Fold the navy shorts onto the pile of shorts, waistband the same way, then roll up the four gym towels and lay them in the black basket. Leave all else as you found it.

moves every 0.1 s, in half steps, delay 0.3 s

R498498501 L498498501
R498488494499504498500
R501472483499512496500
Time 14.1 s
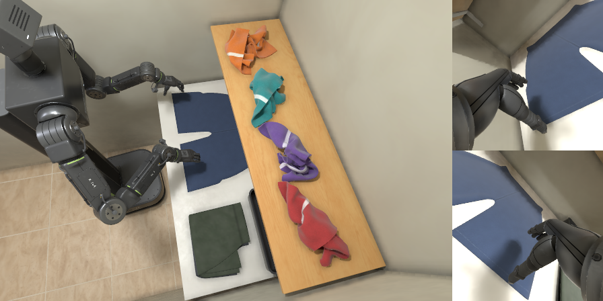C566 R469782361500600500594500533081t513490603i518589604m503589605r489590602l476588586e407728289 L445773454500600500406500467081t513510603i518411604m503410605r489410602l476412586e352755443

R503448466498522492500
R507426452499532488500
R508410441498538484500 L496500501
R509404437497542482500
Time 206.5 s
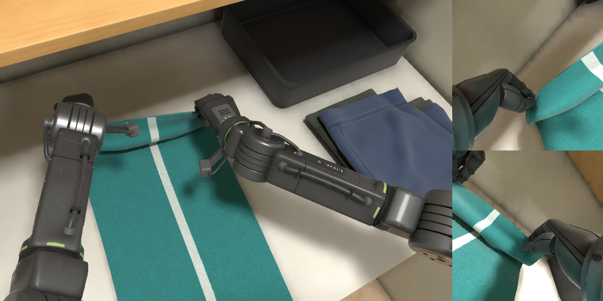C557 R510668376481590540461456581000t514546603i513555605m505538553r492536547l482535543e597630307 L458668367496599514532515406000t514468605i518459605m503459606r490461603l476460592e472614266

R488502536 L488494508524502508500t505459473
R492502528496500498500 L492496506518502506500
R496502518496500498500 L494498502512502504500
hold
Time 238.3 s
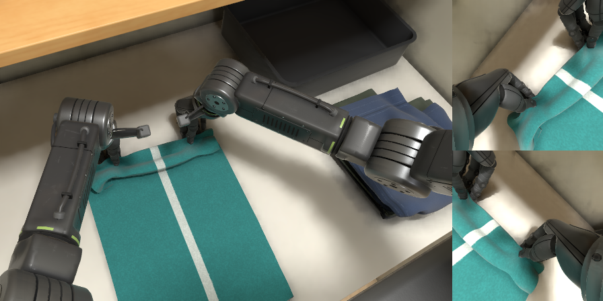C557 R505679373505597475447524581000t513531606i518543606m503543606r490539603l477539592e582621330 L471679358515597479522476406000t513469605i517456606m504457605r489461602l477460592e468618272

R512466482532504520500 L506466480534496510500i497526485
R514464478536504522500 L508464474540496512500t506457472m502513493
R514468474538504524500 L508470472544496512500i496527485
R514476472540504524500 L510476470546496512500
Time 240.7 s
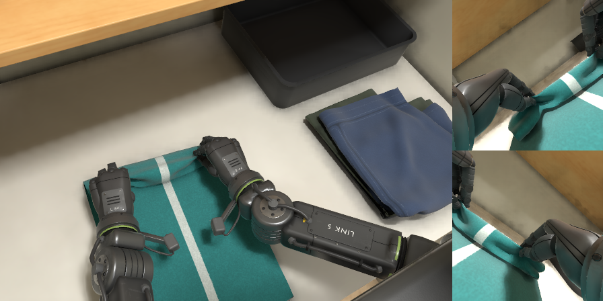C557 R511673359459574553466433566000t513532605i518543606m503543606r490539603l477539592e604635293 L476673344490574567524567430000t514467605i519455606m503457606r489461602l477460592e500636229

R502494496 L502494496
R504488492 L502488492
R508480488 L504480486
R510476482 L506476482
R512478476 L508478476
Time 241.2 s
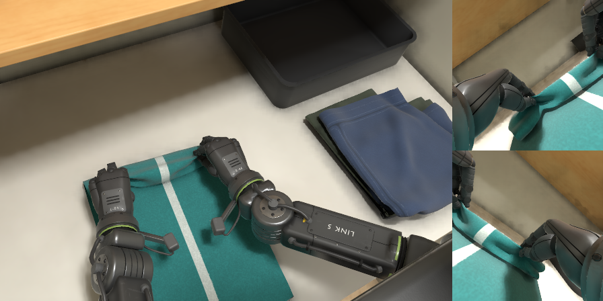C557 R511673359459574553466433566000t513532605i518543606m503543606r490539603l477539592e604635293 L476673344490574566524567429000t514467605i519455606m503457606r489461602l477460592e500636229

R514484470 L510486470
R514492468 L512494466
R514498468 L512500466
R514506468 L512506466
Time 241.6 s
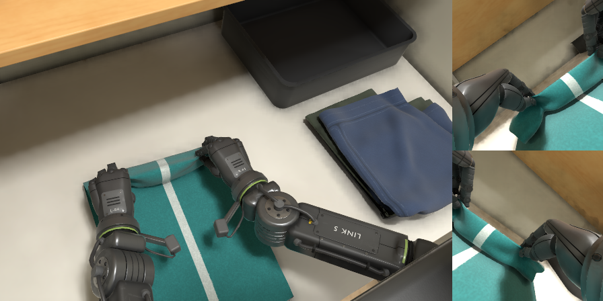C557 R512670356459574553466434567000t513533605i518544606m503543606r490539603l477539592e606635291 L476670342490574566524567429000t514467605i519455606m503457606r489461602l477460592e499635225

R514512468 L512512468
R512520472 L510518474
R510524478 L508524480
R506530488 L504530490
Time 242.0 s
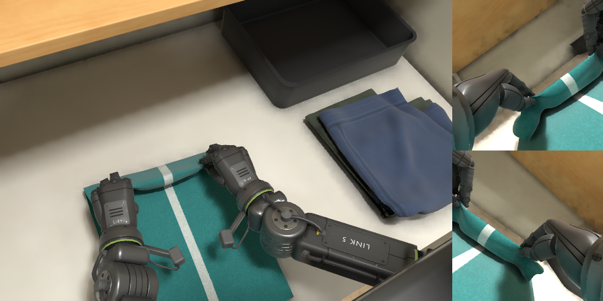C557 R514669351459574553466434567000t513533605i518544606m503543606r490539603l477539592e609635288 L478670337490574566524566429000t514467605i519455606m503457606r489461602l477460592e501635220

R502532500 L500532500
R496528512 L494528512
R492522522 L492520520
R490514526 L490512524
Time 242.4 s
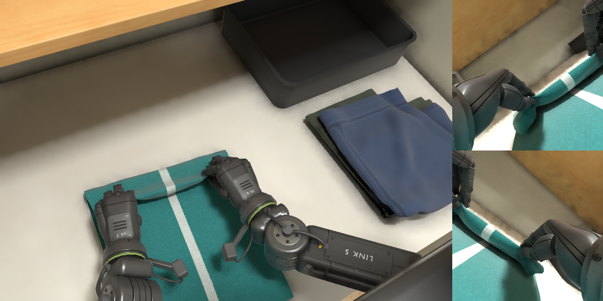C557 R516673348459574553466433566000t513533605i518544606m503543606r490539603l477539592e610634286 L480673333490574566524567430000t514467605i519455606m503457606r489461602l477460592e505634219

R492508526 L490506524
R492504522 L490502522
R494502516 L492502516
hold
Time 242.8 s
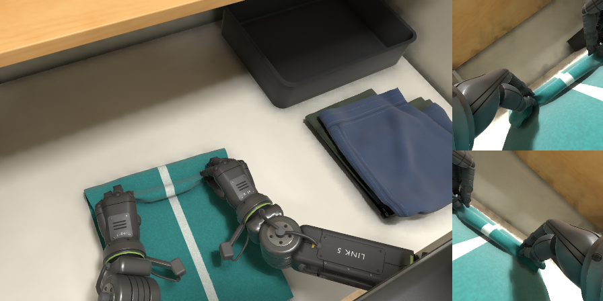C557 R515677350459574553466433566000t513533605i518544606m503543606r490539603l477539592e608635289 L479677336490574567524567430000t514467605i519455606m503457606r489462602l477460592e505635223

hold
hold
R500500502
hold
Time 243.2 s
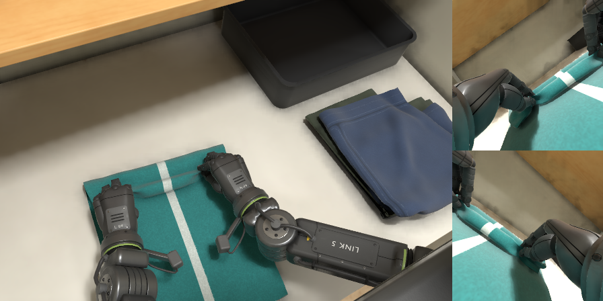C557 R513677353459574553466433566000t513533605i518544606m503543606r490539603l477539592e606635291 L478677339490574567524567430000t514467605i519455606m503457606r489462602l477460592e504635226

hold
R502498500494500496500t505540475i497477488m502489493r499502500l499503500 L500498500494500500500t505463477i496524488m501511493r500498501l498497500
R502494498490500494500t502517491i499498498m501504498r499510501l497513502 L500496498488500498500t501484492i499504498m500496498r499489501l496486502
R504492496482498490500t500488499i500519501m500521500r499523501l499527501 L500492496480502494500t499513500i499484500m500483500r498477501l498476501
R502488494476498486500t499475500i499524499m501525500r499529500l501528500 L500490494474502492500t498526500i499478499m500476499r499471501l502476500
R502488494472496484500t499470500i499523497m502521499r500521499 L502488492468504492500t498530500i498478497m500478498r501479499l502483499e388484487
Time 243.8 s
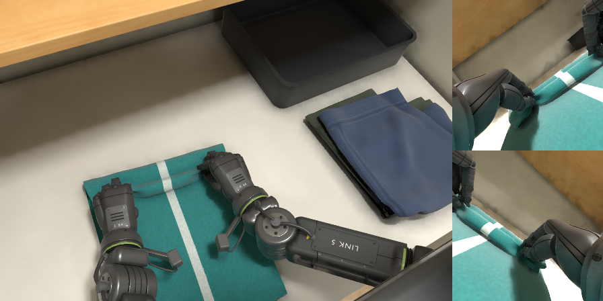C557 R513677353460575552465435567000t513533605i518544606m501543606r489540603l476541592e606635291 L478677339490575566525566429000t514467605i519454607m504456606r489461603l476459592e504636226

R502488490472496482500t499482500i499512498r501511498l502508498 L506490492466504492500t499518500i499487498m500488499r502489498l501490499e384480497
R502490492472496482500t500494499m501504499l501503499 L506492490466504492500t500505500l501494499
R502490492470496482500t500499500i500499501 L504492492466504490500i500500501
R500488494470496482500t500501500m500499500 L504490492466504490500
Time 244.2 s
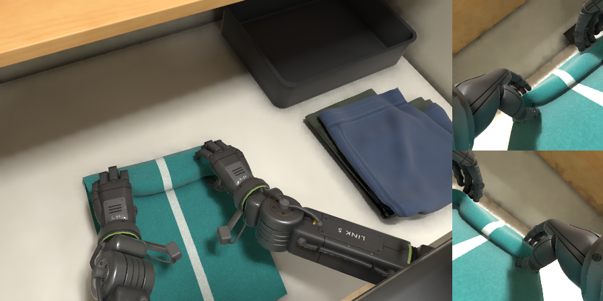C557 R514676352465584542460447575045t513511605i517569605m503568605r488568603l476570593e607635289 L478676338494584554526554420046t512490604i518432605m503431605r489432603l476432593e492635224

R500486496470496482500 L502486496466504490500
R500480500470496482500 L500480500466504492500
R498472504470496482500 L498472504466504492500
R496464510470496482500 L496464510466504492500
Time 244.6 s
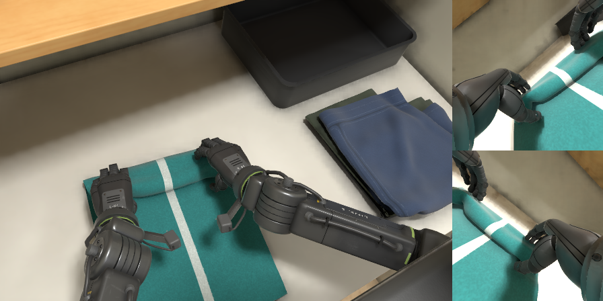C557 R514675351474593527454463581049t512508604i517570606m503570605r489570602l477572592e608635295 L478675337499593538527537411049t512492605i517430606m503430605r490430602l477428592e477631225

R494460516470496482500 L494458516466504490500
R490464522470496482500 L492464524466504490500
R488472526470496482500 L492472528466504492500
R488480530472496482500 L490482532468504492500
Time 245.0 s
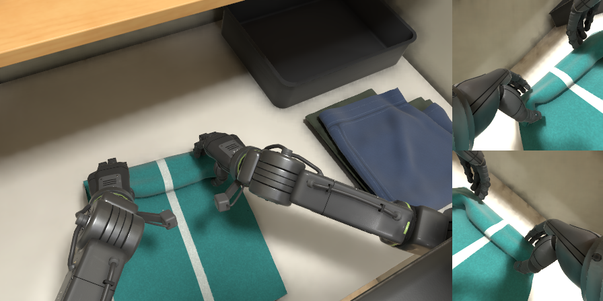C557 R514671352483598511450482585048t512509604i517569606m504570605r489570602l477572592e606634303 L478671337504598520527518405049t512491605i517430606m503430605r490430602l477428592e467628232

R488488532476496484500 L490488532472504492500
R488492528480498488500 L490490528478502494500
R490494522486498492500 L492494522484502496500
R494496514 L496494514
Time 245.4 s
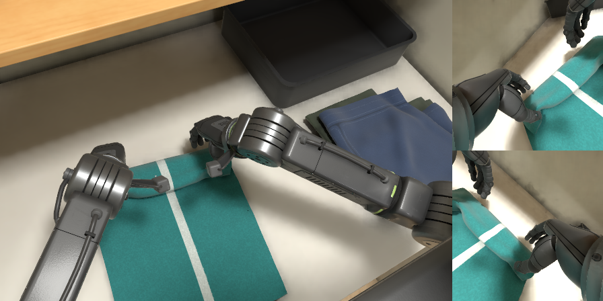C557 R512667355493600495448501585048t512509604i517569606m504570605r489570602l477572592e600632312 L476667341509600502525499403049t512491605i517430606m503430605r490430602l477428592e462624243

R498496506496500498500
L500498502498500500500
R502498498
hold
